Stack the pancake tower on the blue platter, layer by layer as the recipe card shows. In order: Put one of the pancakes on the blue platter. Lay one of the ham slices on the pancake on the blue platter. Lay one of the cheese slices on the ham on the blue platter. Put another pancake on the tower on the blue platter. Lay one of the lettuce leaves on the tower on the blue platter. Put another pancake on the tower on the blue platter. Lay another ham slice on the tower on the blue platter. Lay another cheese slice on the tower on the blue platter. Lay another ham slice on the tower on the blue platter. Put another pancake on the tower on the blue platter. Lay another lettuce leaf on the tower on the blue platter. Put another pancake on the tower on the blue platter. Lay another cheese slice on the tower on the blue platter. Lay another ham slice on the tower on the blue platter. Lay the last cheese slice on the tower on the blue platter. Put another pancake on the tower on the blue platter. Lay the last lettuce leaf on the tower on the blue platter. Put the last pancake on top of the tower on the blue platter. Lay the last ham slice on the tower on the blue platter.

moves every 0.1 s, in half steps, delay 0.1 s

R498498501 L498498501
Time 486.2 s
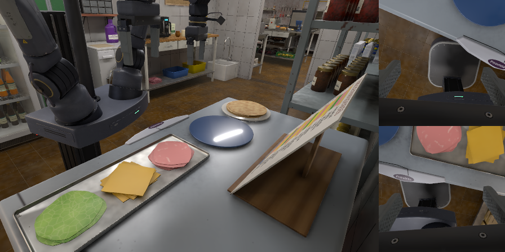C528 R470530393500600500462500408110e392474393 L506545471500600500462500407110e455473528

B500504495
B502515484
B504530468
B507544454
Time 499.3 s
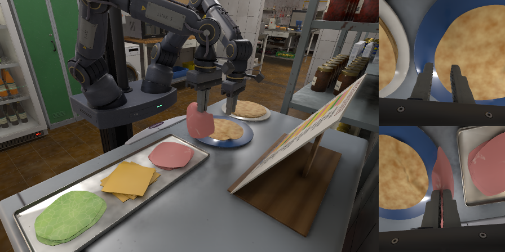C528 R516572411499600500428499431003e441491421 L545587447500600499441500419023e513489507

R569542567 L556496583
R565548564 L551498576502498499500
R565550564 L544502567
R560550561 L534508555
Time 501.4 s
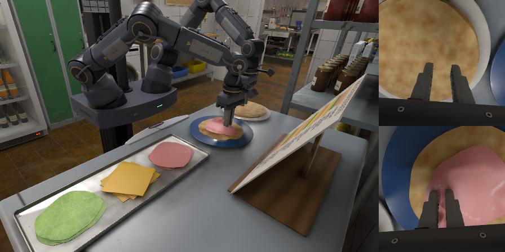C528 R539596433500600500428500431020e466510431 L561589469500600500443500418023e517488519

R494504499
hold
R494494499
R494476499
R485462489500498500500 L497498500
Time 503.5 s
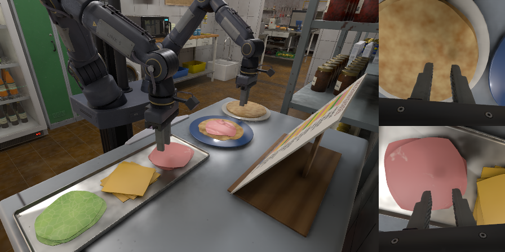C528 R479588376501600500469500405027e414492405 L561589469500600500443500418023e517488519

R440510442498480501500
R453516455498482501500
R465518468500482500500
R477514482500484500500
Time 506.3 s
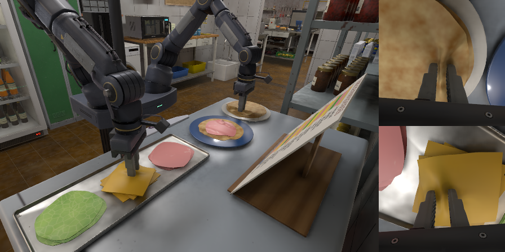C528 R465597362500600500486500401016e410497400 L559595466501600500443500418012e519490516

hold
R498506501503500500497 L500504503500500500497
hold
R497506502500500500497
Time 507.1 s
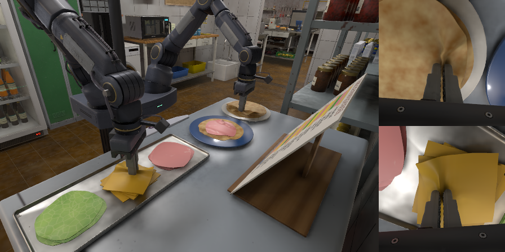C528 R465597362501600500486500401004e410497400 L559595466500600500443500418003e519490516

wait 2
R498482504 L500486503
R498456504 L501470504
R503430505 L501452504
R511418512 L500442507
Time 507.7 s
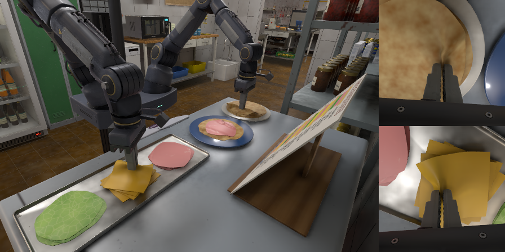C528 R465591362500600500486500401004e409495401 L559591466500600500443500418003e518489517

R534422527 L502432506
R558436545 L502426506
R577462558501498502500e538502505 L502428506
R588486566 L502436506
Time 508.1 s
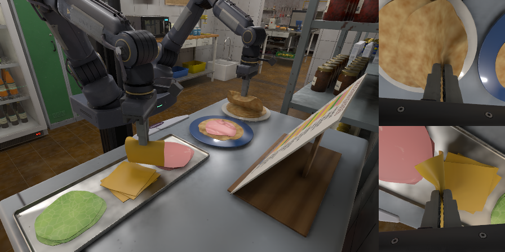C528 R475576369500600500486500401004e410490407 L559576467500600500443500418003e514485522

R592500568500498500500 L501446504
R589502567 L501456504
R590502569499498498500 L500466503
R589502567 L500476503
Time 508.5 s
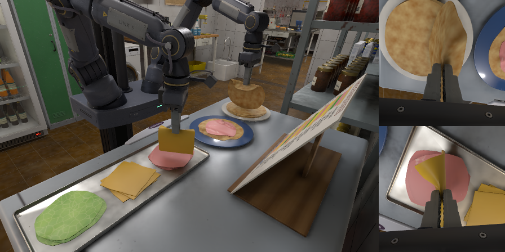C528 R495576384500600500488500401004e422493407 L560565468500600500443500418003e511482525

R592502568500498500500
R589502567 L500496503
R588504570500498500500
R581506573
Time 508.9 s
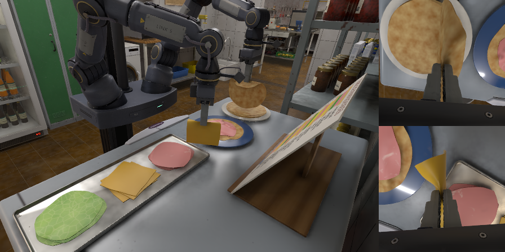C528 R517577400499600500489500401004e443499413 L560563468500600500443500418003e510482525

R569514581500498497500
R556522590e553524531
R537532598e542518529
R522538597
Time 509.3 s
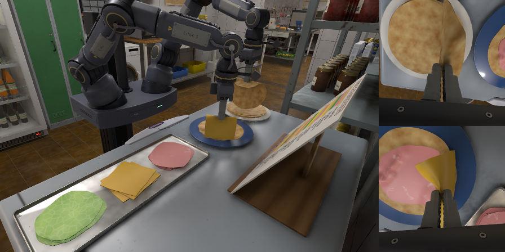C528 R530582419500600500490500400004e454503420 L560563468500600500443500418003e510482525

R509538586
R503538571
R502540540
R499542513
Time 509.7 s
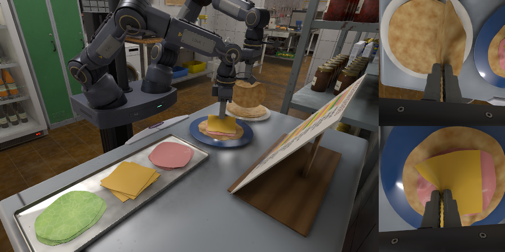C528 R533591434500600500490500400004e459505425 L560563468500600500443500418003e510482525

R497534495
R496522491
R495512493
hold
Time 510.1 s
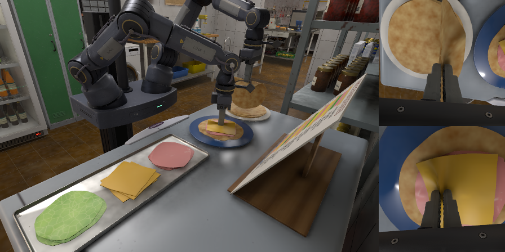C528 R532596433500600500490500400004e460507425 L560563468500600500443500418003e510482525

hold
hold
hold
R497504500500498500523
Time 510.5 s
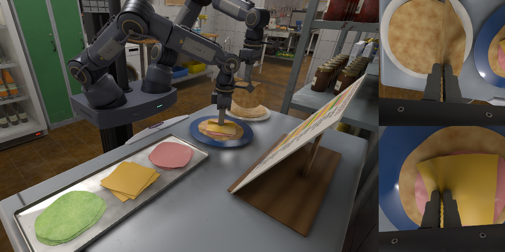C528 R532596433500600500490500400004e460507424 L560563468500600500443500418003e510482525

hold
hold
hold
hold
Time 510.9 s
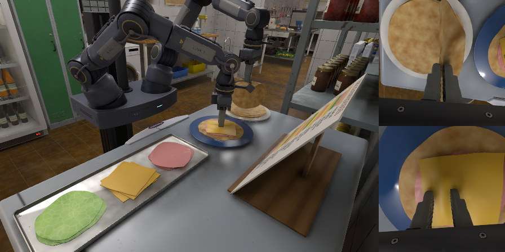C528 R533596433501600500491500400026e460507424 L560563468500600500443500418003e510482525

hold
hold
R496492498
R495474496
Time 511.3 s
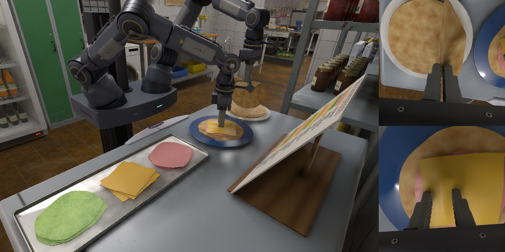C528 R532595433500600500491500400027e460507424 L560563468500600500443500418003e510482525

R484458484500502500500 L489498488
R466454465500502500497 L477498470
R447468442500506500500 L465500454
R434486424500516500500 L457504442
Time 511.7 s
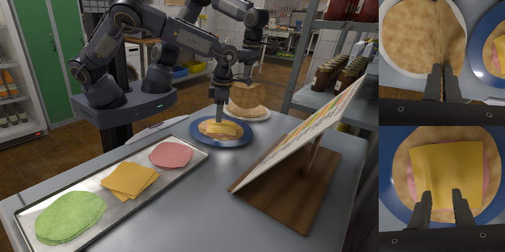C528 R526588426500600500489500401027e452501421 L556563462500600500443500418003e510482522

R427496417500522500500 L452514431
R423498415500524500497 L446524423
R426498415500522500500e440486464 L443532423
R425498414498522501500 L443540423
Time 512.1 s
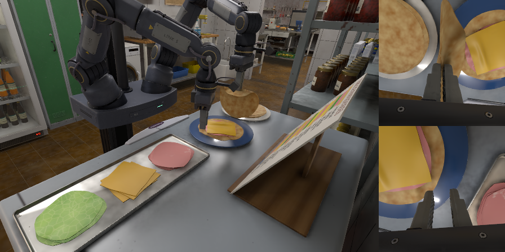C528 R512587410501600500474500404021e442496416 L547567449500600500443500418003e509484515

R427500417498522501500 L447544425e502528440
R424500416501524502500 L447548425
R426498415500524500500 L447546425
R427498417500524500500 L445546426
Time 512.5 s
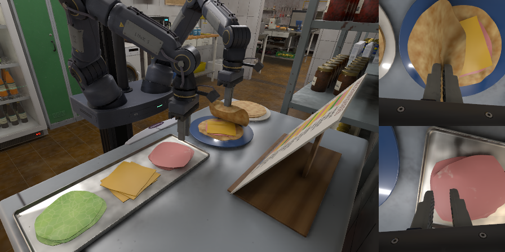C528 R496587391500600500457500410021e429494410 L535577432500600501443501418003e508489502

R427498417500522500500 L454546437
R426498415500522500500 L462548449
R428498419500524500500 L477546470
R425498418498524501500 L493546493
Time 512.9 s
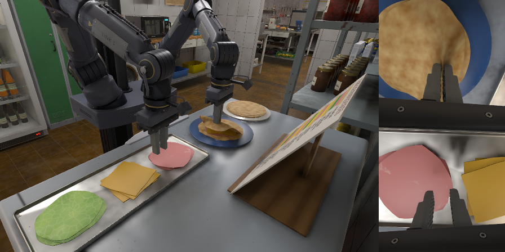C528 R478587370501600501440501420021e417493406 L525589418500600501443501418003e505498487

R427498417498522501500 L502538506
R427498417498522501500 L504528509
R428500419500522500500e473522475 L505514507
R428500419500524500500
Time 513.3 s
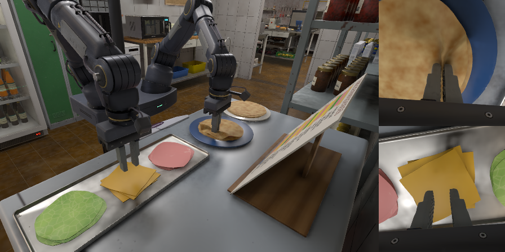C528 R464587354500600500429500430021e412494403 L526595419500600500443500418003e506500486

R433506425500524500500 L501504504
R447516439498522501500
R459524456498522501500
R470524467500524500500
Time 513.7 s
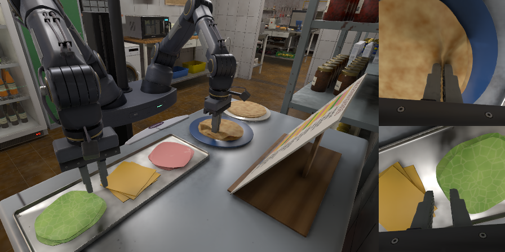C528 R449591337500600500416500445021e408501397 L526595419500600500443500418003e506500486

R483516483500518500500
hold
hold
hold
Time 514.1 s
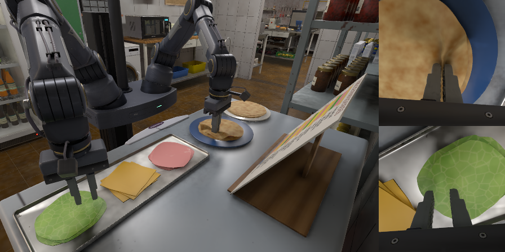C528 R447593335500600501412500452021e408503395 L526595419500600500443500418003e506500486

hold
hold
R502498503
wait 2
R501500504
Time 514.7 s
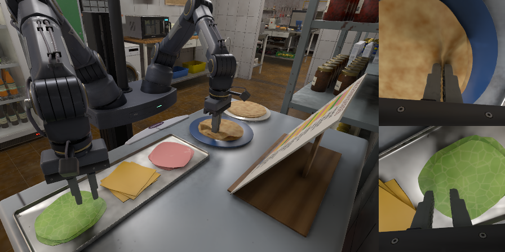C528 R447593335500600500412500452021e408503395 L526595419500600500443500418003e506500486

R501512502
R503526500500498500500
R500526500500496500500
R500518500
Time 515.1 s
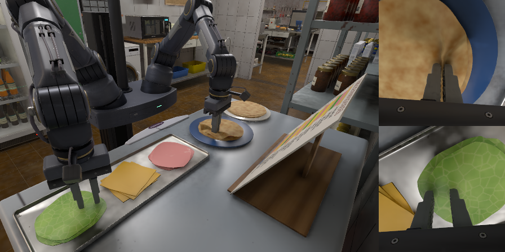C528 R447597335500600501413500451021e409504394 L526595419500600500443500418003e506500486

hold
R501504504500500500497
L501504504500500500520
hold
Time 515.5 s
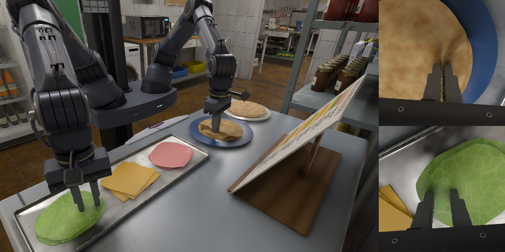C528 R447598334500600500413500450018e409505394 L526595419500600500443500418003e506500486

R500504503500500500497
hold
R500504503500500500497
hold
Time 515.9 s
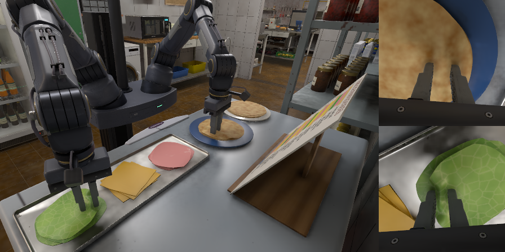C528 R447598334500600500413500450013e409505394 L526595419500600499443500418022e506500486

R501504504500500500497
hold
R501504504500500500497
hold
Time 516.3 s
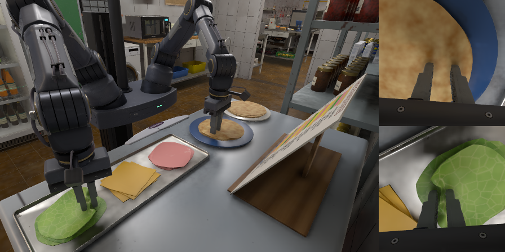C528 R447598334500600500413500450006e409505394 L526595419500600500443500418022e506500486

R500504503500500500497
hold
hold
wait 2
R500480503500500500508 L502486506
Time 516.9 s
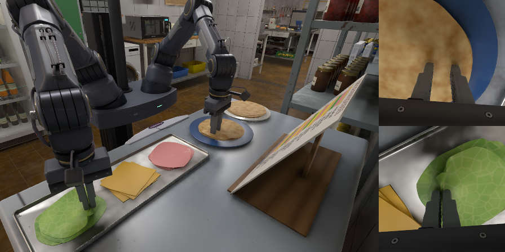C528 R448598334500600500413500450002e409505394 L526595419500600500443500418022e506500486

R500456503 L504468509
R501430504 L514456524
R501416504 L525458543
R504402509 L543472565
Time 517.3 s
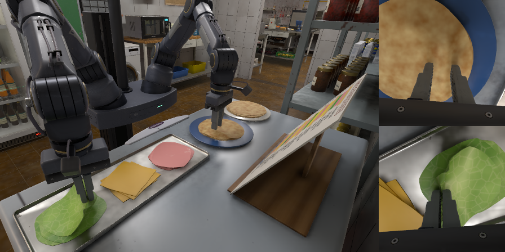C528 R448590334500600500413500450003e408502396 L527590421500600500443500418023e506497489

R513400518500498500500 L552490578
R532416539500494500500 L556498583
R550438560501492502500 L558498586500502500500
R563468576501490502500 L558498586
